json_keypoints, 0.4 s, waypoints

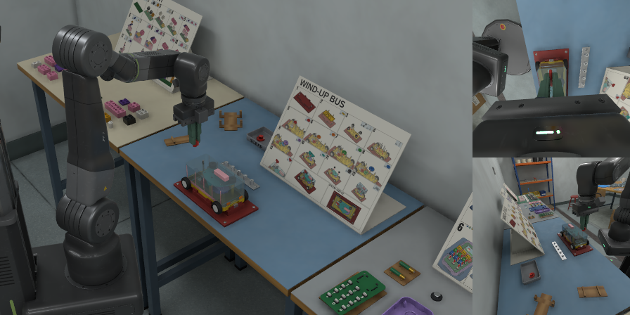R 376 228 957, -1 1 -100, 90 44 -1, 5. Base. Camera 130 -1336 1980, 19 80 -57, 97 -23 0
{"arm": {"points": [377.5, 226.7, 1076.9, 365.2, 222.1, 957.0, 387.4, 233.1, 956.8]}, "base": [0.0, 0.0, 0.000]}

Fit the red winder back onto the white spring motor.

{"arm": {"points": [393.8, 194.0, 1063.0, 383.9, 189.4, 943.1, 402.3, 198.5, 943.0]}}
